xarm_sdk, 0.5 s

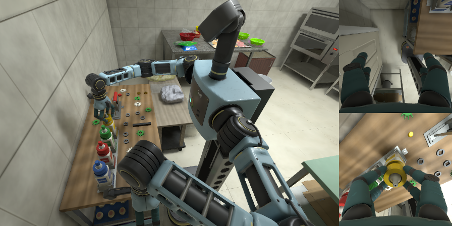R 553 -178 1023, 0 0 -100, -57 -82 0, 31, tips 18 -24 131, 19 23 131, -19 23 130, -19 -24 130. L 362 341 1140, 0 0 -100, 0 -100 0, 112, tips 19 66 131, 19 -66 131, -19 -66 131, -19 66 131. Base. Camera 350 501 1628, -17 -73 -66, -98 18 5
right.set_servo_cartesian([552.6, -178.4, 1022.8, -179.9, 0.0, -34.9])
right.set_gripper_position(234)
right.move_thumb(18.2, -24.2, 130.5)
right.move_index(18.6, 22.8, 130.6)
right.move_middle(-18.6, 22.6, 130.2)
right.move_ring(-18.6, -23.9, 130.3)
left.set_servo_cartesian([361.5, 341.2, 1139.7, 180.0, 0.1, 0.0])
left.set_gripper_position(850)
left.move_thumb(18.6, 66.1, 131.0)
left.move_index(18.6, -66.1, 131.0)
left.move_middle(-18.6, -66.1, 131.0)
left.move_ring(-18.6, 66.1, 131.0)
base.move(0.0, 0.0, 0.0)

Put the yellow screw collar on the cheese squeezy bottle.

right.set_servo_cartesian([552.6, -178.2, 1021.3, -180.0, 0.0, -29.0])
right.set_gripper_position(297)
right.move_thumb(18.4, -27.5, 130.5)
right.move_index(18.6, 26.2, 130.6)
right.move_middle(-18.6, 25.9, 130.3)
right.move_ring(-18.6, -27.2, 130.3)
left.set_servo_cartesian([361.8, 341.2, 1139.7, 180.0, 0.1, 0.0])
